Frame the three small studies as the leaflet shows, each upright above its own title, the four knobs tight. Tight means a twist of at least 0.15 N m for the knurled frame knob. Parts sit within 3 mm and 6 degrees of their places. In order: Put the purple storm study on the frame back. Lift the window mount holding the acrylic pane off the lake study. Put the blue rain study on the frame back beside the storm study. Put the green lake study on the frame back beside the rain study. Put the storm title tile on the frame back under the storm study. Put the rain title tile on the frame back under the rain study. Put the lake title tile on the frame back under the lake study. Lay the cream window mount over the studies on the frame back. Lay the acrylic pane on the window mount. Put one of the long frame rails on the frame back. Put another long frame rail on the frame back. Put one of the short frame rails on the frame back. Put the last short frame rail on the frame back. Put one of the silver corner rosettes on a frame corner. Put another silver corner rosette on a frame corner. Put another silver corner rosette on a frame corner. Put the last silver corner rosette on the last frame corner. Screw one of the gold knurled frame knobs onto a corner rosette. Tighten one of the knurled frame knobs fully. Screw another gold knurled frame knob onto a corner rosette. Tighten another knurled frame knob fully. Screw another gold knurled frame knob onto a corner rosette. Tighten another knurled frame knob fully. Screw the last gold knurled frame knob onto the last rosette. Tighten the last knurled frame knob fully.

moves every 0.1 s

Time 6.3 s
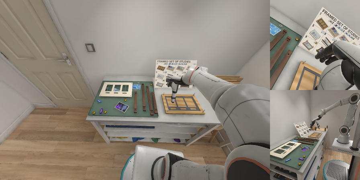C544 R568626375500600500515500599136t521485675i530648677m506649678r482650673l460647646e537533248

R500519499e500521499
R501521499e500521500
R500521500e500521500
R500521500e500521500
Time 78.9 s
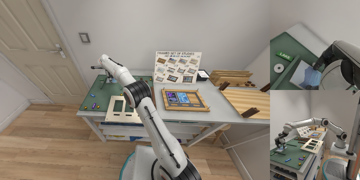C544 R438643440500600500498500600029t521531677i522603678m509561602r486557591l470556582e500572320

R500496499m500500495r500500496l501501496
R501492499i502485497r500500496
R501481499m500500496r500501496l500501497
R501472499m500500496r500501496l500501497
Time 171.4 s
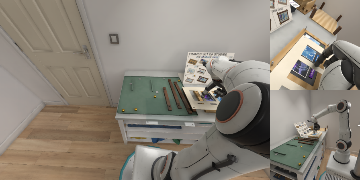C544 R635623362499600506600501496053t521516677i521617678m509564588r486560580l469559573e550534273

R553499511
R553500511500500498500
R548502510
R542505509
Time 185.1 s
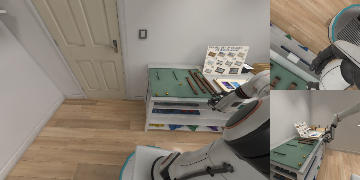C544 R634620355503556583498583444030t521541677i533592678m509592678r486557594l469555585e546532263

B491512500
hold
hold
hold
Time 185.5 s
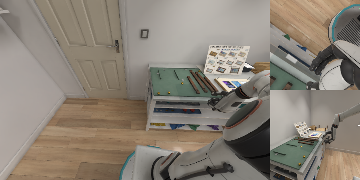C544 R634620355503556583498583444030t521541677i533592678m509592678r486557594l469555585e547532263

hold
hold
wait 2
R499501500
R499504500
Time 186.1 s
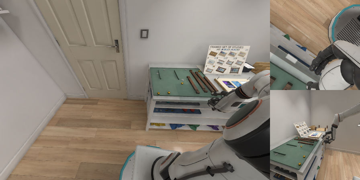C544 R634621355503556583498583444030t521541677i533592678m509592678r486557594l469555585e547532263

R499510500
R499517500
R499524499
R499528499
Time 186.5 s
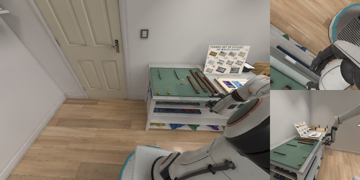C544 R634628355503556583498583444030t521541677i533592678m509592678r486557594l469555585e548533265

R499527499
R499524499
R500517499
R500510499
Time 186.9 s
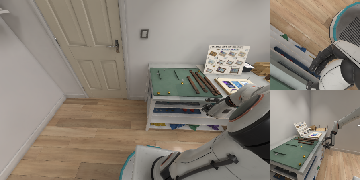C544 R633638355503556583498583444030t521541677i533592678m509592678r486557594l469555585e551533267

R499505499
hold
hold
R500502502
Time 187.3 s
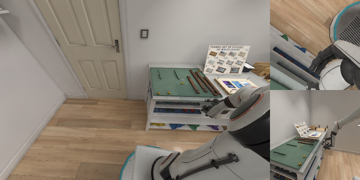C544 R634640355503556583498583444030t521541677i533592678m509592678r486557594l469555585e552533267

R500506504501500500500
R501511507503500500500
R501514510504500500500
R501515513504499500500
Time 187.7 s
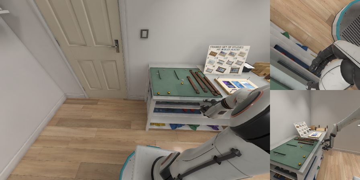C544 R634644359503553585497585447030t521541677i533592678m509592678r486557594l469555585e555534269

R501513514503499499500
R501508516502500499500
R500503517
R500501515
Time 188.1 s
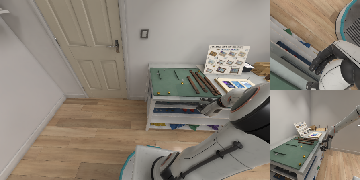C544 R635648366503550586498586450030t521541677i533592678m509592678r486557594l469555585e558535273

R500500513
R500499510501500500500
R500499506
hold
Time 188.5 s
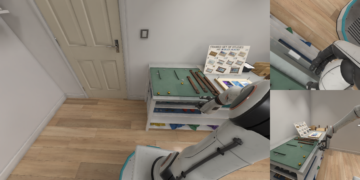C544 R635648370503550587498587450030t521541677i533592678m509592678r486557594l469555585e560536275

hold
R499499500
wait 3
R500499499t500506500i500494500m499495500
R500499499501500500500
R500499498502500500500t500505500i500494500m500495500
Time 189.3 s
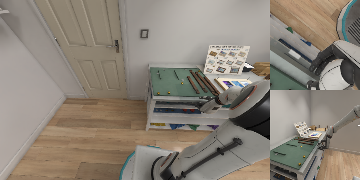C544 R635648371502549587499587451021t521545677i533588678m509588678r486557594l469555585e560536275

R499499498502500500500t500505500i500494500m500495500
R499498498503500500500t500505500i500494500m500495500
R500498498503500500500t500505500i500493500m500495500
R500498497503500500500t500505500i500493500m500495500
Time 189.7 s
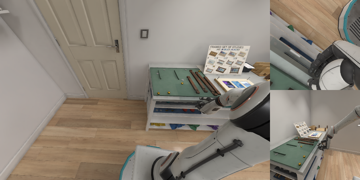C544 R635647370502546589498589454011t521550677i533581679m509583678r486557594l469555585e559536274

R500498497503500500500t500501500i500498500m500495500
R499498498503500500500i500500499m500495500
R499498498503500500500m500495500
Rt501509497i499494498m500497498r500500499l501500499
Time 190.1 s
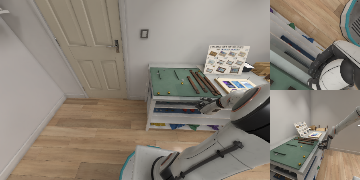C544 R635646369502542591498591458005t521551677i534579678m509577678r486557594l469555585e559535273

R500499499501500500500t502524492i498487496m499491495r500500496l501501497
Rt504537485i496481493m499485491l501501496
Rt505539482i496481492m498483490r500500496l501501496
Rm498483490r500500496l501501496
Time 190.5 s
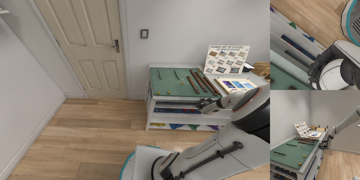C544 R635646369503540591498592460000t521555676i534574677m509575677r486557590l470556581e559535273

Ri495482492r500500496
R499500499r500501496l500501497
R499498499500500500500r500501496l500500497
R499495499t505537483i495481492r499501496l500501497
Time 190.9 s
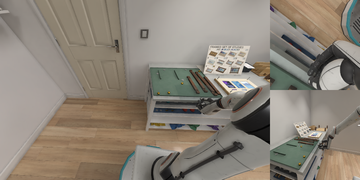C544 R635645369503540592498592460000t521556676i534574677m506575677r486558585l470558577e559535272

R499489499501500500500
R500483499502500500500r499501497l500501497
R500479499503500500500
R500476499504499500500
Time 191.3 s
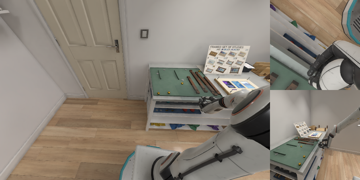C544 R635639369503537593498593463000t521556676i534573677m506575677r486559581l469559573e556534270

R499475499505499500500m501484491r500502499l500501499
R500476499506500499500
R500479499509500500500
R500479499511500500500t504538483m498485493r500502499
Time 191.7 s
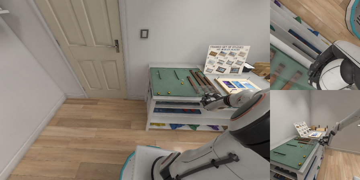C544 R635629369503528596499596472000t522555676i534572677m510574676r486560580l469560572e552533266

R500480497512500500500
R500480496512500500500
R500481495512500499500
R500483495511500499500
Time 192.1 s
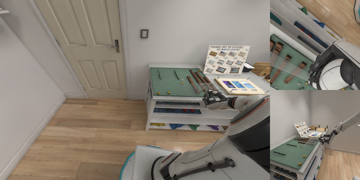C544 R635620368503512599499599488000t521554676i533572677m507573676r486562579l469560572e548533263

R499488496508500500500
R499492497505500500500t505540481m500487493
hold
hold
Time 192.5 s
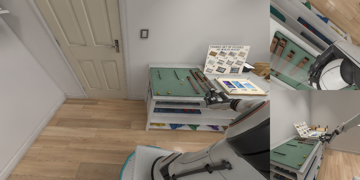C544 R635616367503504600500600496000t521554676i533571677m508574676r486562579l469560572e547532262

R500499500
R500499500502500500500
Ri495483492m499488494
hold
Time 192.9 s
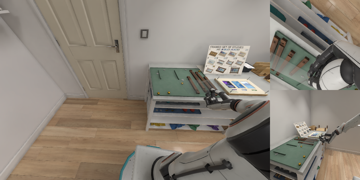C544 R635616367503503600500600497000t521554676i533572677m508574676r486562579l469560572e547532262

hold
B505496500
B514489500
B524480500
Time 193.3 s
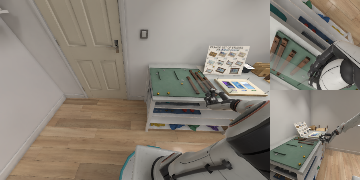C544 R635616367504503600500600497000t521554676i533572677m508574676r486562579l469560572e548532263

B533473500
B540467500
B546463500
B549461500
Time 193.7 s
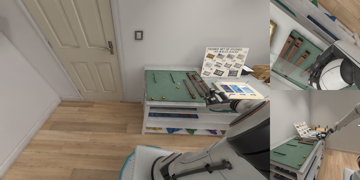C544 R635616367504503600500600497000t521554676i533572677m508574676r486562579l469560572e547532262

B550460500
B548461500
Rm500489495 B545463501
B540468501
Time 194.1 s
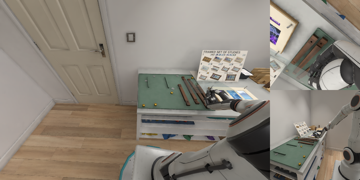C544 R635616367503503600500600497000t521554676i533572677m509574676r486562579l469560572e547532262

B534473500
B524481500
B514489500
hold
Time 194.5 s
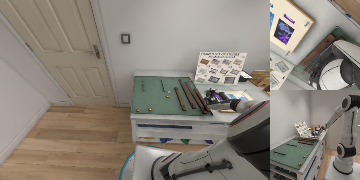C544 R634616367503503600500600497000t521555676i533572677m510574676r486562579l469560572e547532262

hold
hold
hold
R504499499
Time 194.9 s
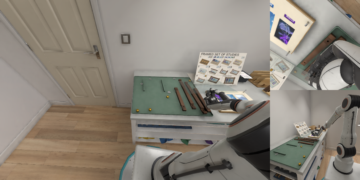C544 R635616367503503600500600497000t521555676i533572677m510574676r486562579l469560572e547532262

R509499498
R516500496501500500500
R522500495
R532500494502500500500t506540481i496482491m498490496
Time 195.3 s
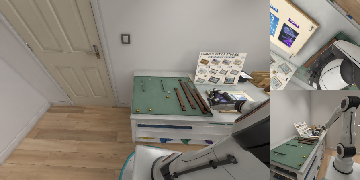C544 R641616365503503600500600497000t521555676i533572677m510574676r486562579l469560572e552533264

R538500493
R545500491
R547500490502501499500
R549500490
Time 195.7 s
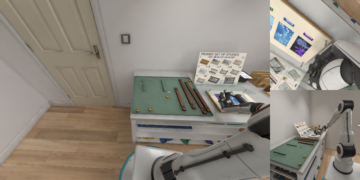C544 R657616362503502600500600498000t521554676i536570676m509575677r486562579l469560572e566537268

R549500490502501500500t506541481i492485493m499488495
R550500490502501500500
R548501491
R545500491502502499500i497482491
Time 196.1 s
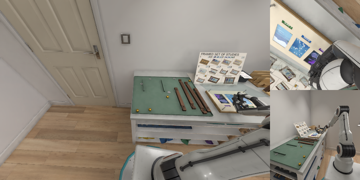C544 R682617357503501600499600499000t520555676i531572677m508574677r486562579l469560572e583544270

R540499492
R532499493
R525499495
R517498497
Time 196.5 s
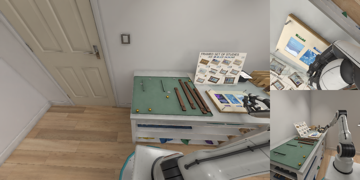C544 R697617354503500600500600500000t521554676i536570676m509575677r486562579l469560572e594552270

R511498498501502500500
hold
R501499499
hold
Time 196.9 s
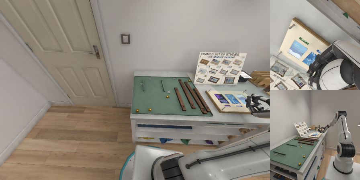C544 R700617354505500600500600500000t521554676i536570676m509575677r486562579l469560572e596553270

hold
Rt507541480m499488494
hold
R498497500
hold
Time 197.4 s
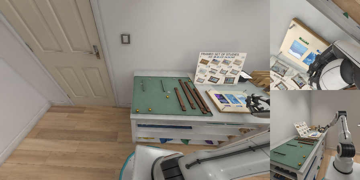C544 R700617354505500600500600500000t521555676i536570676m509575677r486562579l469560572e596553270

hold
hold
R499500499500500500500
R498501498498500500500t508541481i492482492
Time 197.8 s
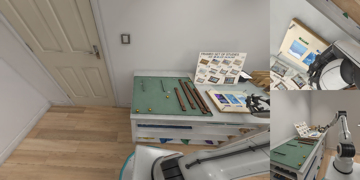C544 R700618354505501600500600499000t521555676i535570676m509575677r486562579l469560572e595553270

R498504497496500500500
R498506496494500500500
R498509495492500500500i501481491m499490496
R498510495490501500500
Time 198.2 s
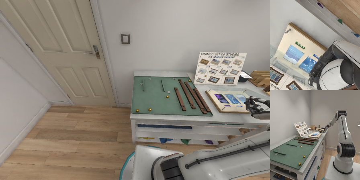C544 R699622352505512599499599488000t521555676i527573677m508574677r486562579l469560572e595552271

R498511496489501501500
R498511497490500501500
R499511497490500500500
R500510498489500500500
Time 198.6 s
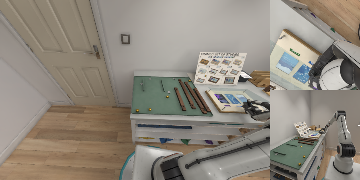C544 R699628350506528596499596472000t521557676i529574678m508575678r486562579l469560572e594552273

R499509499489500501500t507538482i499478490m500488494
R499509501489500501500
R499508501490500500500
R499506501492500500500
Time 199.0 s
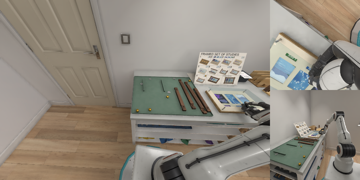C544 R699633350505542591498591458000t522557676i529575678m510576678r486562579l469560572e595554276

R499504501494500500500t505536482
R499503501496500500500
hold
hold
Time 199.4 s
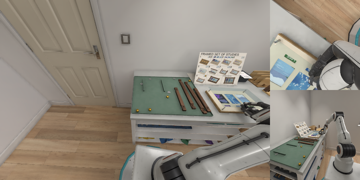C544 R699634350505545589497589455000t522557675i529575678m510576678r486562579l469560572e596555277

hold
R500497500501500500500
R501494501504500500500
R501492501507500499500t504536483m498486492
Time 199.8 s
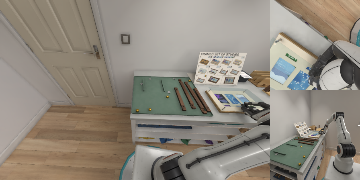C544 R699633351505540592497592460000t522558675i529575678m510576678r486562579l469560572e596555276

R502489501510501499500
R502487500511501499500
R502487501511500499500
R501485502511500499500
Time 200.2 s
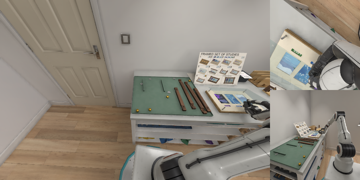C544 R701628352505527596498596473000t521557675i529575678m510575677r486562579l469560572e596554274

R500484503512500500500
R499483503512500500500
R500483502512499499500
R500483502511498499500
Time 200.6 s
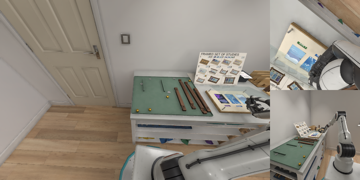C544 R701620353505508600500600492000t521556676i529574678m510575677r486562579l469560572e596553272

R500487502509497500500
R499497500503498500500
R499506498496499500500
R499512497492499500500
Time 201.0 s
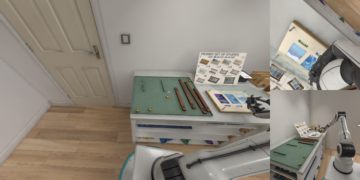C544 R701620353502509600499600491000t521556676i529574678m510575677r486562579l469560572e597555271

R499513497490500500500
R499514496489500500500t503537483m498488494
R498512497488500499500
R499512497488500500500
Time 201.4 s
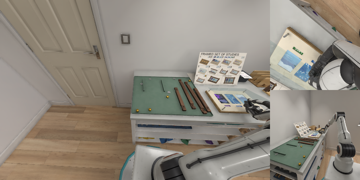C544 R701627352502526597500597474000t521557676i529574678m510575677r486562579l469560572e598555273

R499511499489500500500
R499510500489500500500
R499509501488500500500
R499508502490500500500
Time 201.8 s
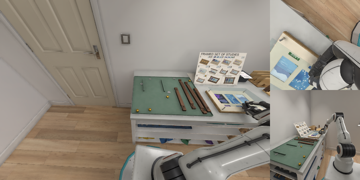C544 R701633351502541591499591459000t521558675i529575678m510576678r486562579l469560572e598557277

R499507502492500500500t502535484i499476489m498486493
hold
R499501500i500475488
hold
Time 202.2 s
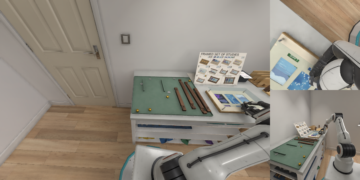C544 R701634352502544590499590456000t520557675i527576678m509576678r486562579l469560572e599558278

Rt504534484i501474487
Rt503532486i500477489m498488494
R499500498t501525490i500482492m498490495
R499499496t500520492i501484494m498491496
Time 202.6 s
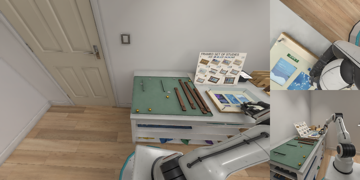C544 R701634351502544590499590456000t520557675i529576678m508577678r486562579l469560572e599558278

R500499495t501517494i504484494m500492496
R500499495t499515495i500488496
R500500497t498514495i498490496m500493496
R500500498t498514495i498492497
